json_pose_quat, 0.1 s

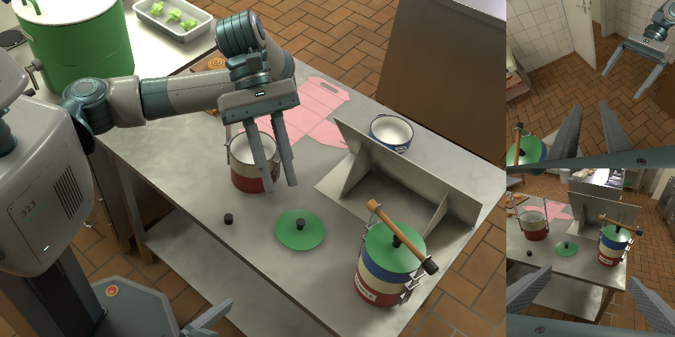R 630 -101 352, 17 81 -56, 98 -20 0, 128. L 590 90 507, 51 -57 -64, -74 -67 0, 30. Base. Camera 741 -421 1163, -24 61 -76, 93 37 1
{"right": {"position": [0.630, -0.101, 0.352], "rotation": [0.296, -0.685, -0.557, -0.365], "gripper": 0.128}, "left": {"position": [0.590, 0.090, 0.507], "rotation": [0.169, 0.829, -0.368, 0.386], "gripper": 0.030}, "base": [0.000, 0.000, 0.000]}

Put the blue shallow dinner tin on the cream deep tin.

{"right": {"rotation": [0.295, -0.685, -0.557, -0.365]}, "left": {"position": [0.581, 0.116, 0.515], "rotation": [0.159, 0.836, -0.347, 0.395]}}
